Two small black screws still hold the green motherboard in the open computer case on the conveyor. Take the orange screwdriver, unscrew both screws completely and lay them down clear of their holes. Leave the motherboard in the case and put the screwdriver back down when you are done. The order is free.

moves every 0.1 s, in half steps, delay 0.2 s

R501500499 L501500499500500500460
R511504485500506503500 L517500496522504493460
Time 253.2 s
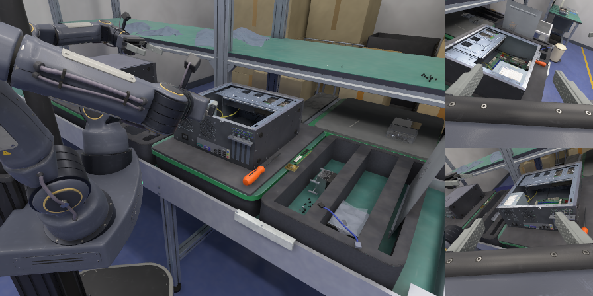C529 R482560424512524596594528482110e412510339 L435557539589527462465485407110e340539497

R528512466500514506500 L544500496556512486460
R544522442499522507500 L572498495578518482500
R554530425499530510500 L593500492584518484500e515508546
R556534411499534513500 L604500492587518487465
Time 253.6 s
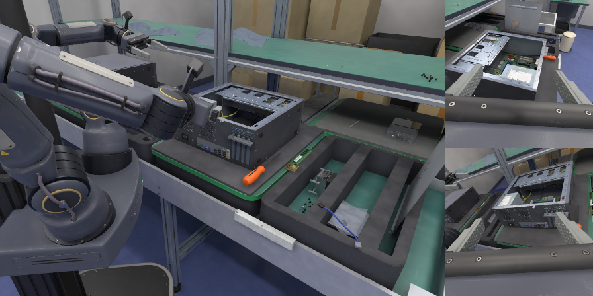C529 R486562419518524596592531475110e411510340 L442558539588531464459512409105e340540499

R552536407499534513500 L607498492587520490500
R543536404498534511500 L606496493587522493500
R536536400496536513500 L609496493588526495500e566464546
R529538397498536514500 L607496492586528497500
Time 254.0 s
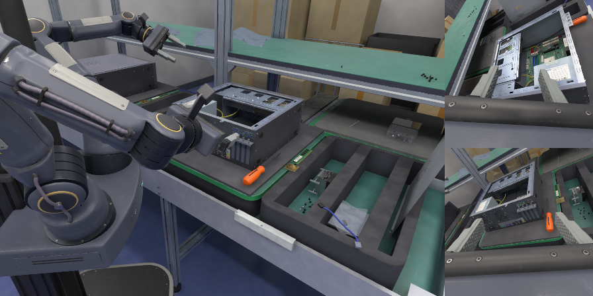C529 R497569400538527589580538454110e411510341 L464558538587543475451566443062e346539509

R522538398499536513500 L606496487584530500500
R514538397498534511500 L601498481584532503500
R504536396496534513500 L599500471582532504500
R497538395498534514500 L594502461578532506500
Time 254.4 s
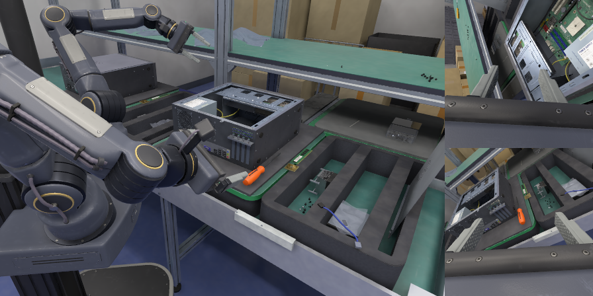C529 R503577379557532575561544435110e409510341 L487557536583555487445584504062e362530518

R490538394499536513500 L588504450577534507500e589448475
R483536396498534511500 L579506439574536507500
R474534401498534511500 L570508431571536508500
R473530411498530511500 L562512422570536509500
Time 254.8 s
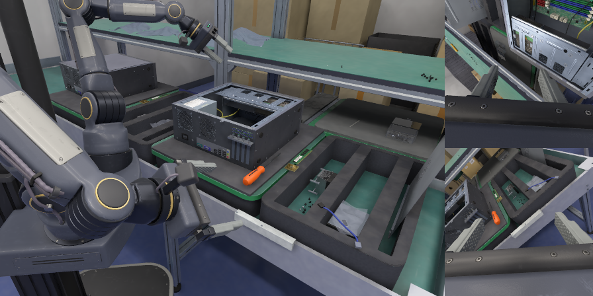C529 R503585356571539558538548421110e407509343 L507558526578563500451561562062e382518515

R474524428499524510500 L555514415568536508500
R481516456499516507500 L548516411566536508500
R490506481 L542520409567538509500
L536520412567536512500
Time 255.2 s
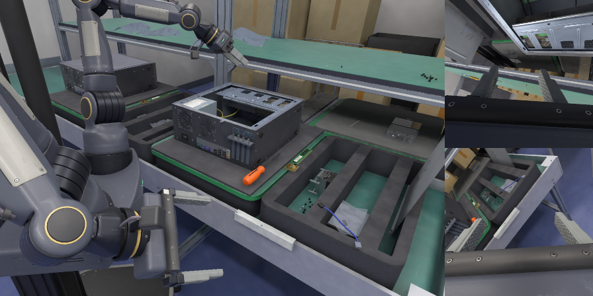C529 R497591338578546542517550415110e406509344 L520561509575564513471516594062e397510505

L533522406569536513500
L528524409569534513500e556486426
L520526415569534513500
L514526416570534515500
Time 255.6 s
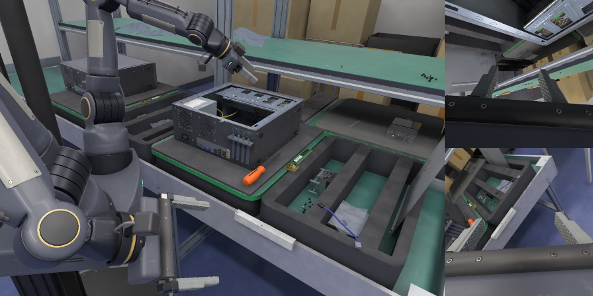C529 R497592337578547541515550415110e406509344 L529565489574562524499465594062e410506494

L507528417573530517500
L501528421573528517500
L494528422575528519500
L489530426575524522500
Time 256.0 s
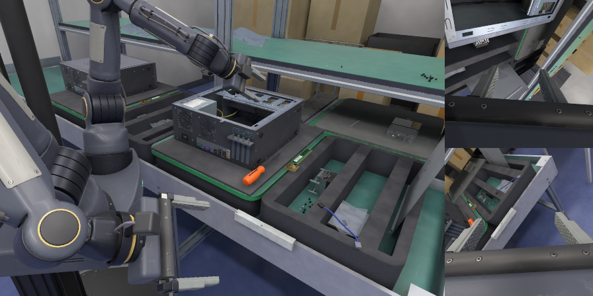C529 R497592337578547541515550415110e406509344 L532571473574556537522427565062e421505476

L488530424575522524500
L483528426574518529500
L480528423574516532500
L478530423574512534500
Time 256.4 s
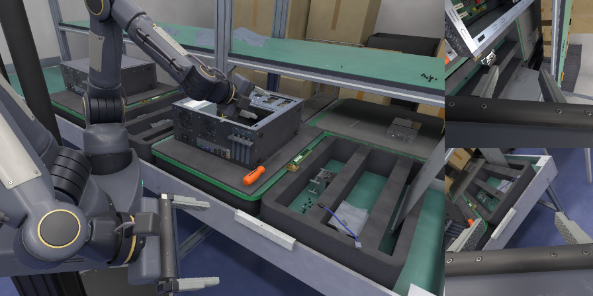C529 R497592337578547541515550415110e406509344 L530577456574543551544411511062e428508456

L475530423574510537500
L472542429573508541500
L473560443570506544500
R497498503 L475580462568506550500
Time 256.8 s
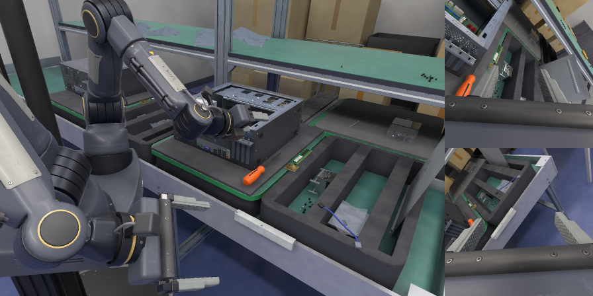C529 R497592337578547541515550415110e406509344 L525585437570528566566439456062e433518435

L479594481564506555500
L482602500546502541500
L482604511521496519500
L486594512504494504500
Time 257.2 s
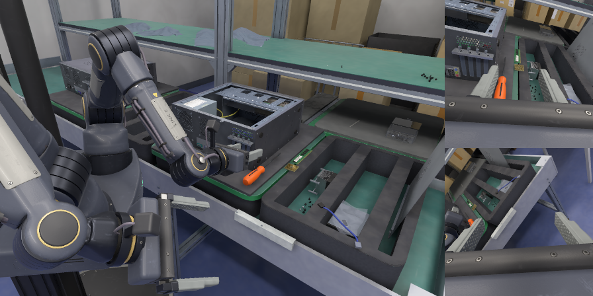C529 R497592337578546541515550415110e405509344 L521600429565520574576488436062e440532420

L489576512501494499500
L490550508
L494520503499498499500
hold
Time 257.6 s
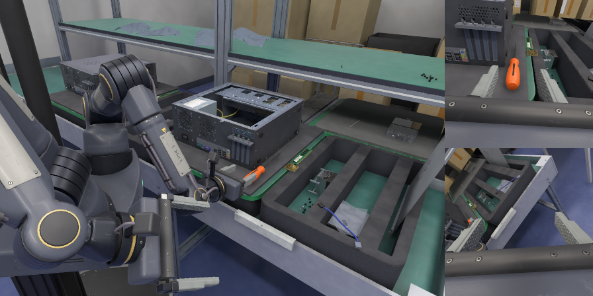C529 R497592337578547541515550415110e405509344 L518622432560517578579501439062e446546412

hold
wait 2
R497496503 L497496503
R496496504
hold
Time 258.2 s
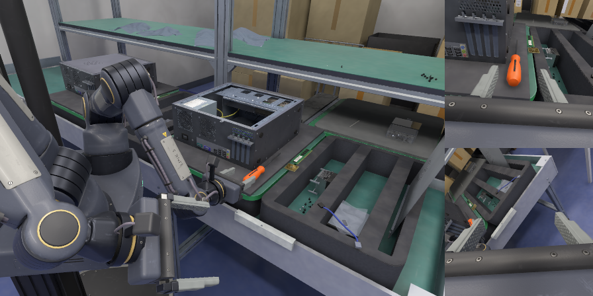C529 R497592337578546541515550415110e405509344 L518623432560517578580500439062e447548411

hold
L500500503
L505510512504500498500
L511522523508500494500
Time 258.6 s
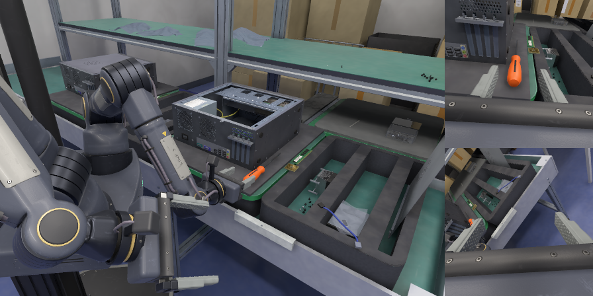C529 R497592337578546541515550415110e405509344 L518623432560517578580500439062e447548411

L517532534512500489500
L522536541514500488500
L523536543512500489500
L523532543510500492500
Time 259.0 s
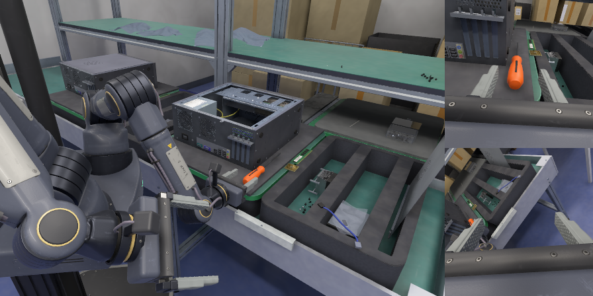C529 R497592337578546541515550415110e405509344 L521628437560508579580500440062e449554409

L522522539507500495500
L520514532
L517506526501502499500
L511502521
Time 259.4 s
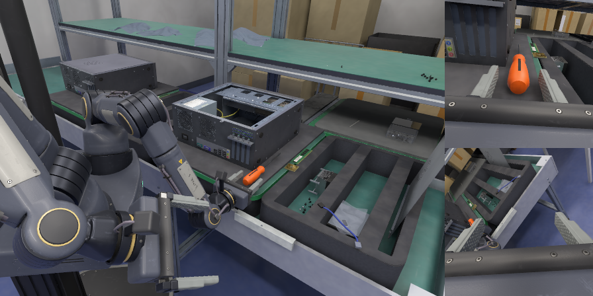C529 R497592337578546541515550415110e405509344 L527635446560500580580500440062e454565408

L505502512
L502500504
hold
L499498501500500500460
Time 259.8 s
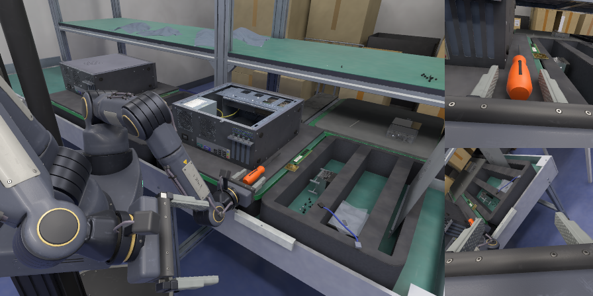C529 R497592337578546541515550415110e405509344 L529635449561500579579500439062e456567409

L499498501500500500460
L499498501500500500460
hold
L497498500500500500460
L497498500500500500463
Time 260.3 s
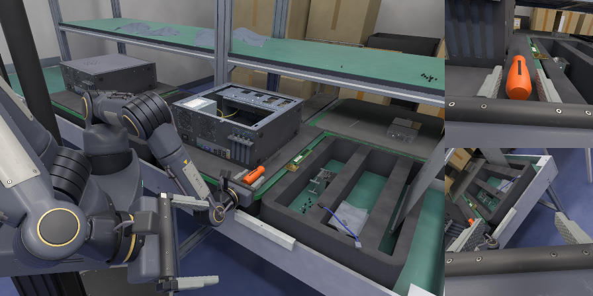C529 R497592337578546541515550415110e405509344 L529635449561500579579500439044e456567409

hold
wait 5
L500474497496498502500
L501448493490494505500
L502424489485492508500
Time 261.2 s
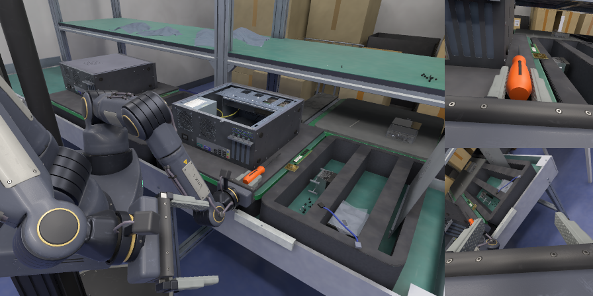C529 R497592337578546541515550415110e405509344 L529635449561500579579500439032e456567409

L504408487483492509500
L504402487483492509500
L505400488483492509500
L507400490483492509500
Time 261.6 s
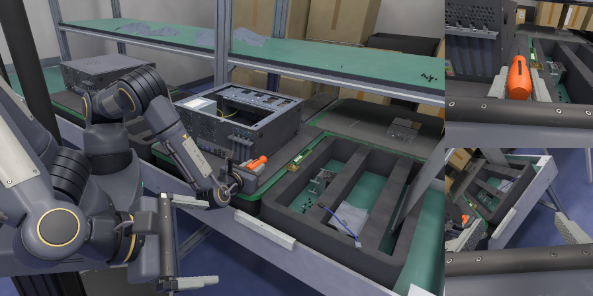C529 R497592337578546541515550415110e405509344 L530623447557509581582499442032e454550415

L507402490483492509500
L508400491483492509500
L508402494483492509500
L508400497482490511500
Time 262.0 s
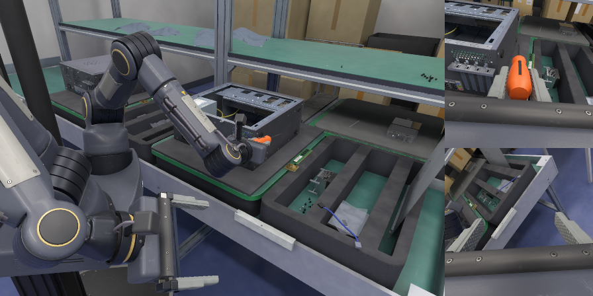C529 R497592337578546541515550415110e405509344 L532599443550526583586498448032e450534426

L506404500481490510500
L500406508476490506500
L494410519470488503500
L485432529469488499500
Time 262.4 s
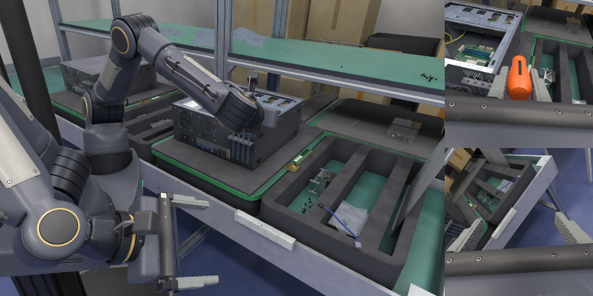C529 R497592337578546541515550415110e405509344 L534578442542541581589499455032e448526435

L478454537467488495500
L473468543467490492500
L470474545467490492500
L469478550466488493500
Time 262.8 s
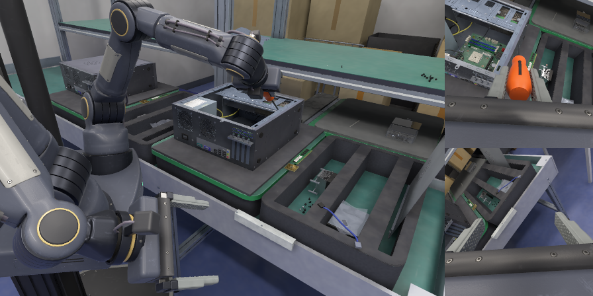C529 R497592337578546541515550415110e405509344 L531563447536559573593489464032e445518447

L470482551466488493500
L472486552467488495500
L474490552469488496500
L486496552467486500500
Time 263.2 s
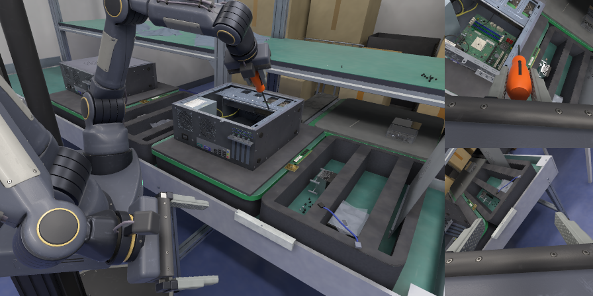C529 R497592337578546541515550415110e405509344 L525559457534573559594476476032e437510462

L496502550468486503500
L505508548469486507500
L511514548469486510500
L519520547470484513500
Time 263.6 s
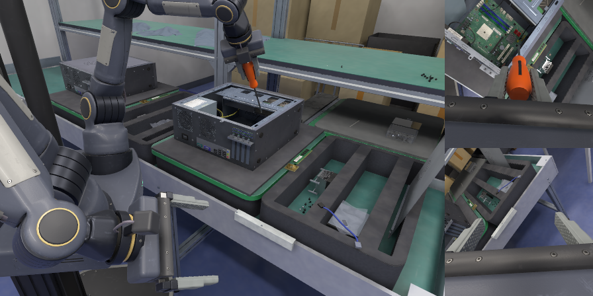C529 R496592337578546541515550415110e405509344 L522558467530584545595471490032e433508474

L522524547471486514500
L519522539477490511500
L513518530482490508500
L505508518490494502500
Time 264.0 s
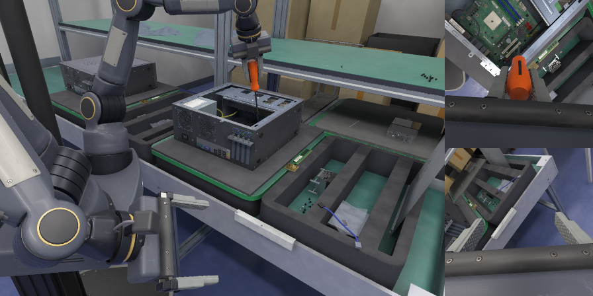C529 R497592337578546541515550415110e405509344 L526563478517595525598480508032e440511479

hold
L497498500500500500500
hold
L499498501
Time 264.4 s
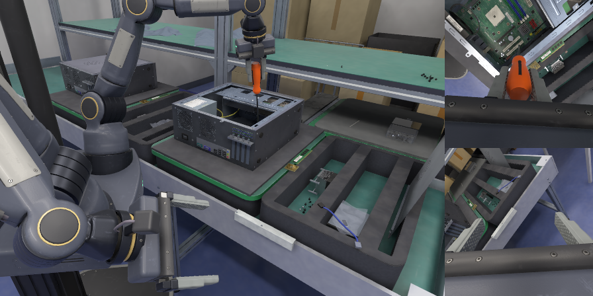C529 R497592337578546541515550415110e405509344 L528565482513598517598485514032e443513482

L496500502499506501500
L493510496498530509500
L490520491494558516500
L486534485488572519500
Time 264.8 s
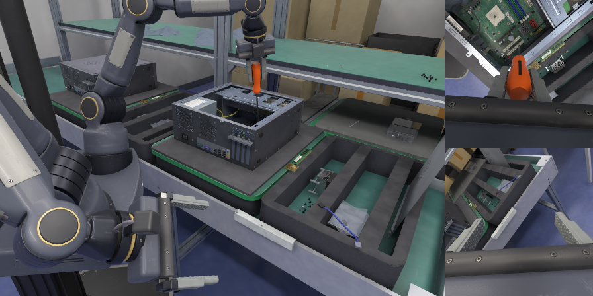C529 R497592337578546541515550415110e405509344 L528565482512598516598485513032e443513482

L483542482483574519500
L483548480480574517500e514512521
L483550482479574511500
L488546486486572504500
